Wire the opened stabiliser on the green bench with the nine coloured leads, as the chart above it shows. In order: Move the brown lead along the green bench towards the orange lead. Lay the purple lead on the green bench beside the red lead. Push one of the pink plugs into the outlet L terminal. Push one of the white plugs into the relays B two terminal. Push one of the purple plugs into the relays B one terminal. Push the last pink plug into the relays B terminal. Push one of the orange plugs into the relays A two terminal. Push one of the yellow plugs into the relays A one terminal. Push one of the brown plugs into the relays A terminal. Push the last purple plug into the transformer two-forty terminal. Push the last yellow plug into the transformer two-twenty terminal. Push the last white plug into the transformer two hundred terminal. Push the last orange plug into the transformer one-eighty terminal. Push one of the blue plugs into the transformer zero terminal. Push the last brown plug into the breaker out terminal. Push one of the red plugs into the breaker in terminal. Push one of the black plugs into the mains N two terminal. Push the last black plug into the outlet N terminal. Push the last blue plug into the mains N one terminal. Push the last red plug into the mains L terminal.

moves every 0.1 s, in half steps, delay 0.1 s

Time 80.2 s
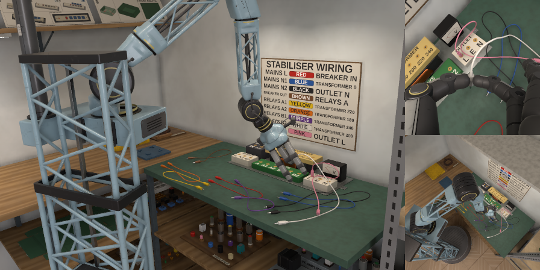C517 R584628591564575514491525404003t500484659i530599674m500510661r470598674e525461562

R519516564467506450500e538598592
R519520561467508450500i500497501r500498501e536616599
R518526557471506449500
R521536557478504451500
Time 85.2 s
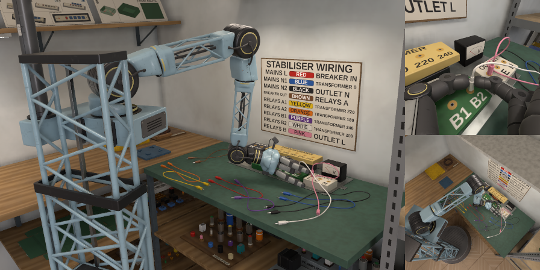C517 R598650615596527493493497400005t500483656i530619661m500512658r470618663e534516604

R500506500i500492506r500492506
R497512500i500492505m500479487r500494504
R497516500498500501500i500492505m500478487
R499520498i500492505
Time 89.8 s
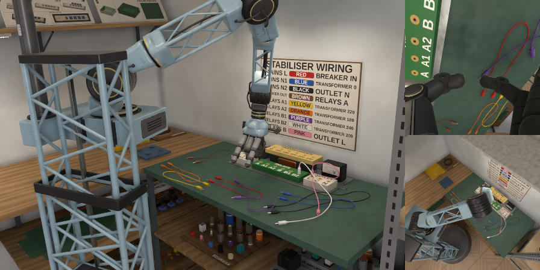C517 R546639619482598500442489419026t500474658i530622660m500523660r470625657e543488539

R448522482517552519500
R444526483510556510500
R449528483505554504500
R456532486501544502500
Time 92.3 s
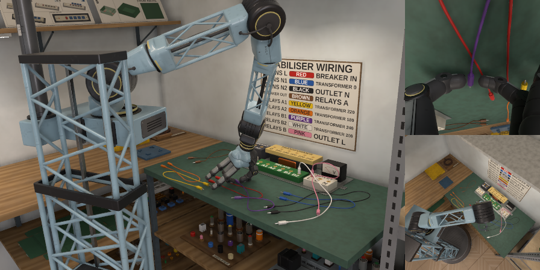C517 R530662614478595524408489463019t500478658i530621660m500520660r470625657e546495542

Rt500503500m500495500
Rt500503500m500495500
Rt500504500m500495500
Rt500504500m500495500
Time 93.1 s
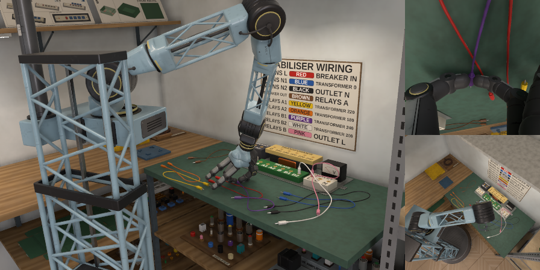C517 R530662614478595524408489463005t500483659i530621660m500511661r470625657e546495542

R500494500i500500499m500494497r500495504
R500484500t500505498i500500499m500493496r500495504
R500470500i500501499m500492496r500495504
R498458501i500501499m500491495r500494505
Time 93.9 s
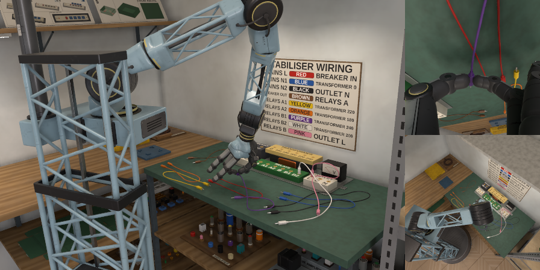C517 R530651614479595524408489463004t500483658i530612667m500510660r470610668e543487537

Rt500508496i500498501m500488493r500492504
Ri500497502
R500500500i500493504r500494503
Rr500494503
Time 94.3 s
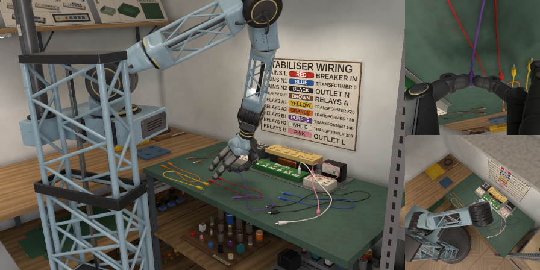C517 R530649614478595524408489463004t500483659i530610668m500510660r470601673e542486536

hold
Ri500494503r500496502
hold
Ri500494503
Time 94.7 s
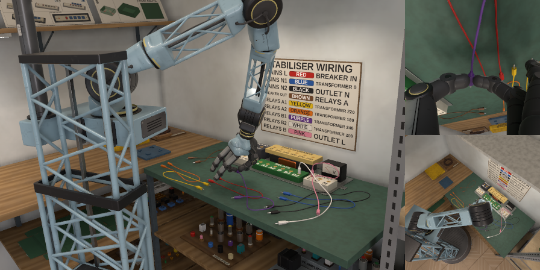C517 R530650614478595524408489463004t500483659i530603673m500511660r470596676e543486536

hold
R506484501496498498500i500496502
R516458505487492493500
R526442511475482487500t500509495m500486492e467432566
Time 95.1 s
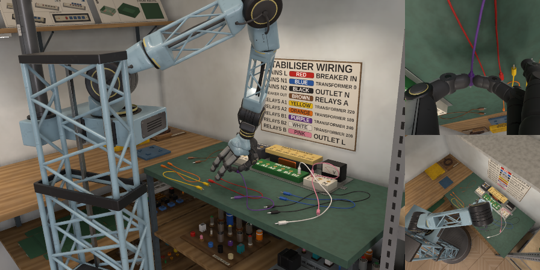C517 R530649614479595524408489462004t500484659i530597676m500511660r470595676e542485536

R528446514465472481500i500498500e468442583
R534454514462468476500t500511493i500499500m500483489e471458590
R540458512461464472500t500512492m500480487e471468593
R543460513458464469500t500514491m500477485e465470605
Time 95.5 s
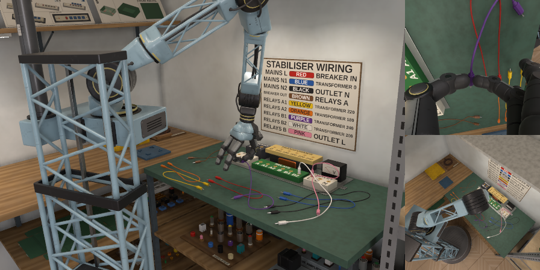C517 R536638616489599501414491449004t500484659i530594676m500510660r470595676e536474551

R545464513460464465500t500515490m500477484
R549466515462464464500i500501500m500476484
R551468514465462461500t500516489m500476483
R555470513467462457500
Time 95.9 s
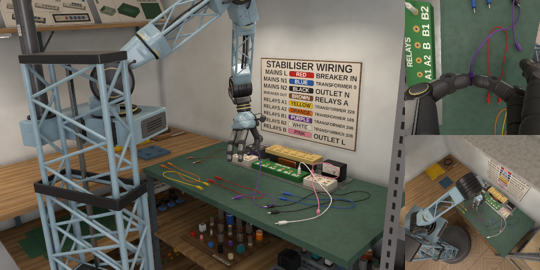C517 R546630618515596475428493431004t500483659i530595676m500510660r470595676e528468571

R554476511469464456500
R557482512472466454500
R559490511475464451500e474530588
R559498508477464450500e483544583
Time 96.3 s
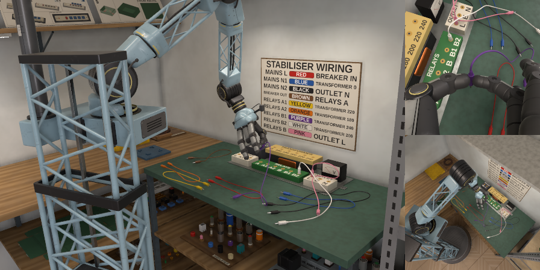C517 R560625620553577465449496414004t500483659i530596676m500510660r470595676e517469595

R558506506479464450500e491560583
R558516506483464448500e499578581
R560530507487462447500
R564548504492466450500
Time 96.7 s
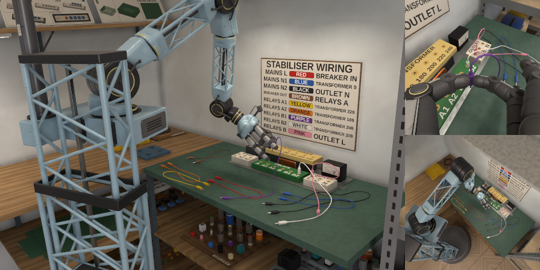C517 R571625622580553472468498405004t500483659i530596676m500510660r470595676e517478607

R562570502496476465500
R554580501499486478500
R539574498t500518489i500499500m500475483
R523556497499496496500
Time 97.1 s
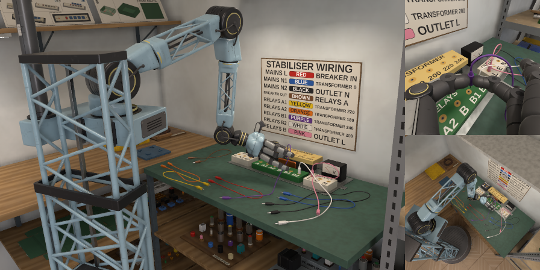C517 R584637623594530486485500401004t500483659i530596676m500510660r470595676e521502617

R510530497
hold
Rr500499500
Rt500514491i500498501m500480488r500497501
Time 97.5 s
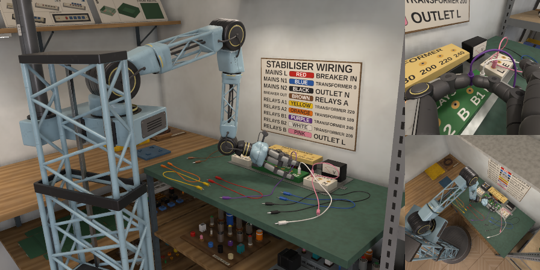C517 R587645623595528487486500401003t500484660i530595676m500510660r470595676e523510618

Rt500511493i500495502m500485492r500495502
R500502500503500498500t500510494i500497501m500486493r500498501
R500508500508500494500i500499500r500501500
R500512500508500494500i500502499
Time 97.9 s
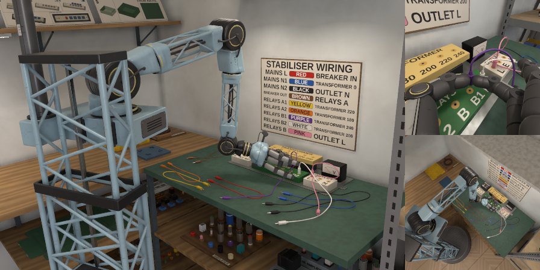C517 R587645623595528487487501401003t500483660i530591678m500510661r470591678e523511618

R500514500
R500514500
R500516500
R500516500
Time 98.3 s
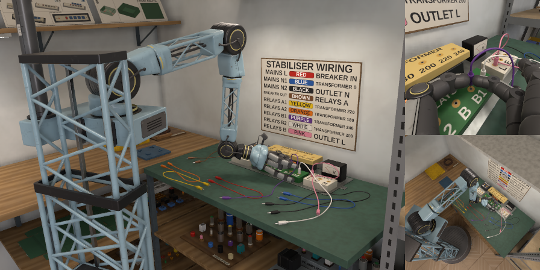C517 R588647623596526488487505401003t500483660i530593677m500510661r470594677e524515619

R500514500
R500512500t500511493i500502499m500485491r500501499
Rt500513492m500482489
Rt500514491m500480487
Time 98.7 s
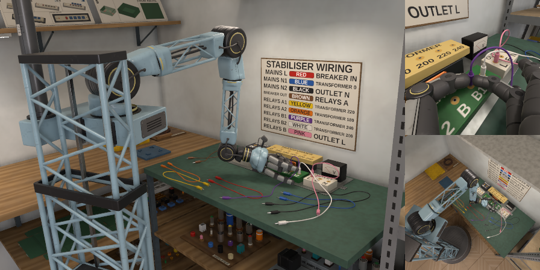C517 R588650623596526488487505401003t500483660i530593677m500510661r470594677e524517619

Rt500516489m500478485
Rt500517488m500476483
Rt500515490i500504499m500479486r500504498
R500500500t500507494i500514493m500491493r500516492
R501498502498500501500t500499497i500523486m500504498r500519489
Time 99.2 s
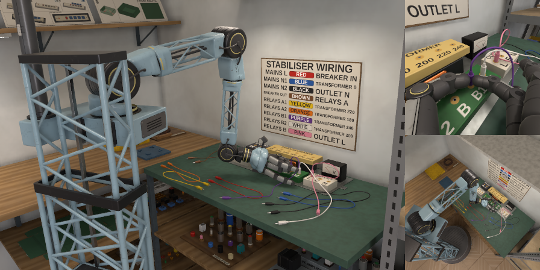C517 R588650623596526488487505401003t500483660i530596676m500510661r470595676e524518619

R506498501496500501500t500496498i500521486m500508499r500521486
R510496500492500503500i500516489m500509500r500516489
R512496499489500506500i500510493
R512496499491500505500m500502500r500506495
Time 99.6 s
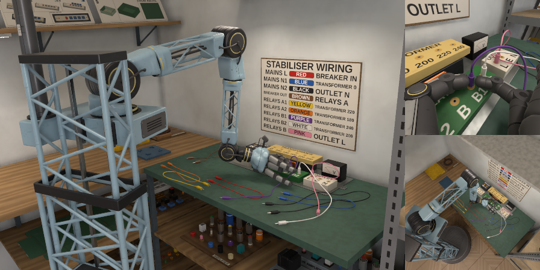C517 R589650623596526487487501401012t500481658i530619661m500516660r470619662e524517619

Ri500502498
hold
hold
Rt500501500
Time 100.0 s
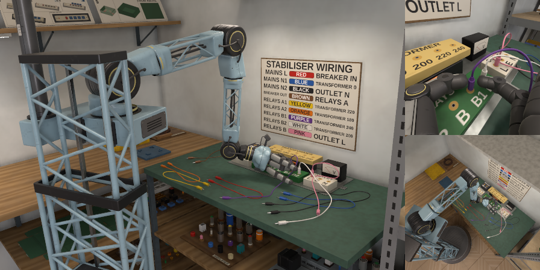C517 R590650623595528486487497401016t500480658i530623659m500518660r470624657e524516619

Rt500504500m500496500
Rt500505500m500495500
Rt500505500m500495500
Rt500499500m500495500
Rt500503498i500502498m500494497r500499501
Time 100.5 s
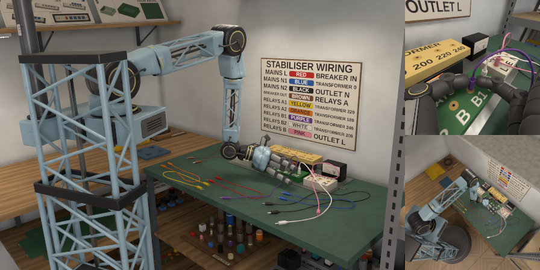C517 R590650623595528486487497401009t500483658i530622660m500515660r470625657e524516619

Rt500509494i500499501m500485491r500494505
Rt500516491i500495504m500477485r500493506
Rt500516491i500492506m500477485r500492506
Ri500491507m500477485r500492506
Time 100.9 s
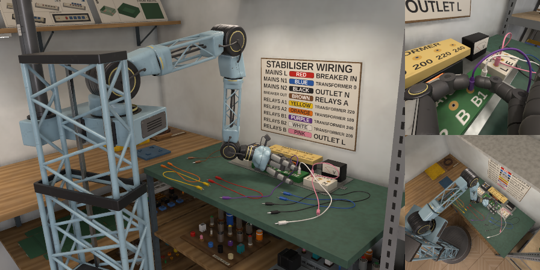C517 R590650623595528486487497401006t500484657i530620661m500512659r470620661e524516619

Ri500492506r500492506
Ri500492505r500492505
Ri500496503r500492505
Ri500497502r500492505
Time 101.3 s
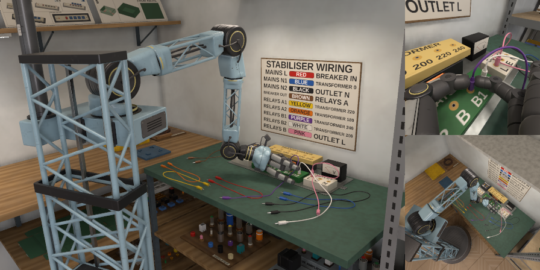C517 R590650623595528486487497401005t500484657i530609669m500512659r470611667e524516619

Ri500496502r500492505
R497504500i500499500r500492505
R499510498r500492504
R499514498
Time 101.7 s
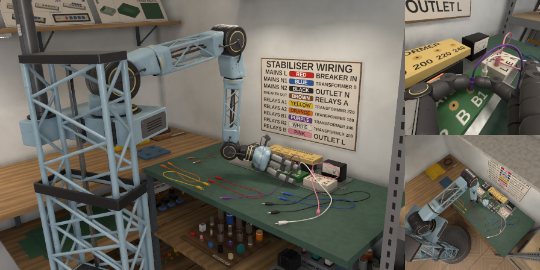C517 R590650623595527486487497401005t500484657i530601674m500512659r470601673e524516619

R500518500498500501500
R500520500r500497501
R499520498
R499516498
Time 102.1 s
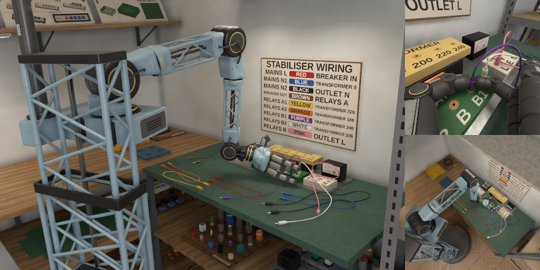C517 R590651623595528486486497401005t500485656i530601674m500512659r470596676e524517619

hold
hold
R499506498
R499500498
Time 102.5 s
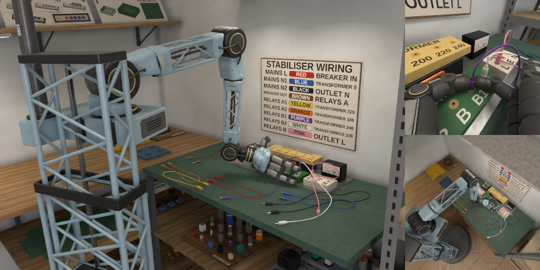C517 R590651623595528486486497401005t500485656i530601674m500513659r470594676e524517619

R499498498
R499496498
hold
hold
R499498498t500513493i500508495m500479487r500503499
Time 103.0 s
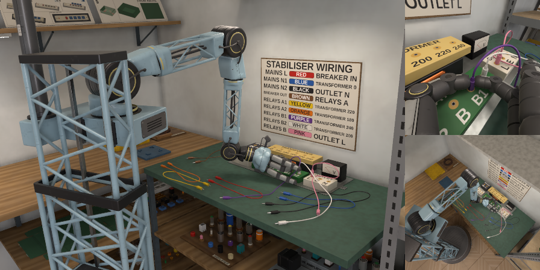C517 R590651623595528486487497401005t500485657i530601674m500512659r470594676e524517619

R499500498t500504497i500515490m500491494r500514493
Rt500494500i500520485m500505499r500519489
Rt500490501i500517487m500510500r500521487
R496498501t500490501m500512500r500518487
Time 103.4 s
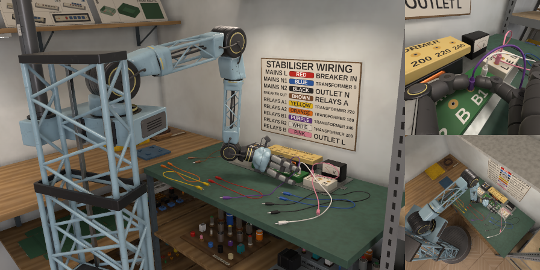C517 R590651623595528486486497401010t500482657i530615665m500514659r470609669e524517619

R492494503i500509493m500508501r500512490
R479490506t500497501m500503501
R467484510t500500501r500503497
R454478523t500501500
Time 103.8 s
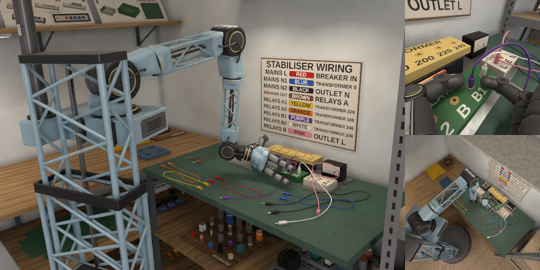C517 R586649624595528486487497401027t500474658i530624657m500524660r470624657e522515621

R450472536t500501500m500499500
R443470547
R440462546500500500500
R452454519500496507500
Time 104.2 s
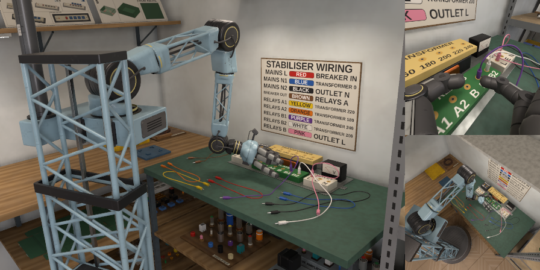C517 R576644631595528487487497401026t500475658i530625657m500523660r470625657e518511624

R473446485501490517500
R496454452500480530500
R507466437500472540500
R512476427497466545500
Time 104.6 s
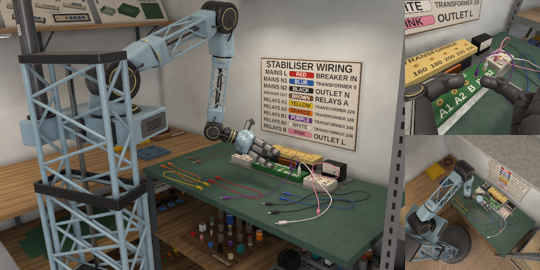C517 R571635627591542496498495400025t500475658i530625656m500523660r470625657e516494619

R516482422494462548500
R519488417492460549500
R522490410488460547500
R525492405484462545500
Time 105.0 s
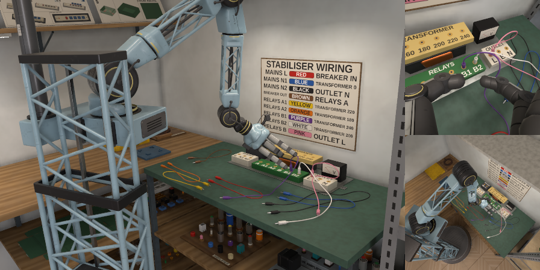C517 R574632613572568514525494403025t500475658i530625656m500523660r470625657e521472593

R528496405481462545500
R531500403479462544500
R534504396476462544500
R535506395472462542500
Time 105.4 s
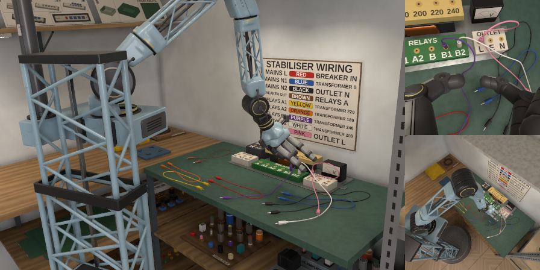C517 R580632594544588518552492415025t500475658i530625656m500523660r470625657e523460568

R537510394468460540500
R536514396465460537500
R536518399462460532500
R534522403458460530500
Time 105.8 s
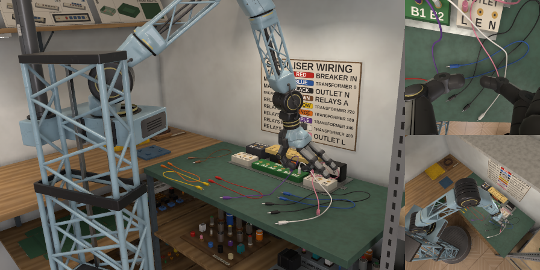C517 R587635570514599502578491439025t500475658i530625656m500523660r470625657e528463555

R532526410454460528500
R531534413454464523500
R531544416459468516500
R524550426469476509500
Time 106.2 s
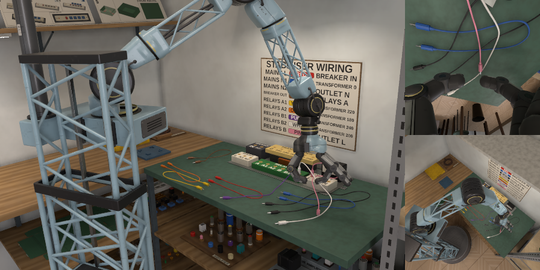C517 R593641553501597478592490461025t500475658i530625656m500523660r470625657e533472562

R517554447482488503500
R508544468
hold
hold
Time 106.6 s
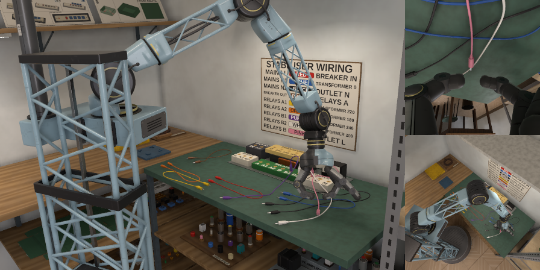C517 R596651544500595468595489470025t500475658i530625656m500523660r470625657e539484568

hold
hold
R509526521e510526510
R515550539e517548519
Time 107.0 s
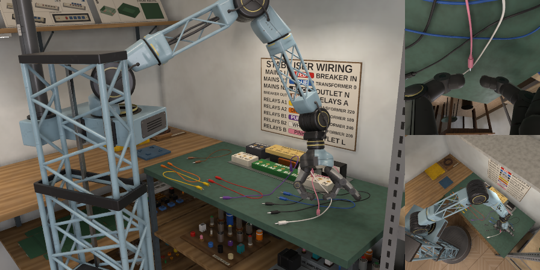C517 R596651544501595468595489470025t500475658i530625656m500523660r470625657e538484568

R513552533
R507536512
R500520500
R499514498
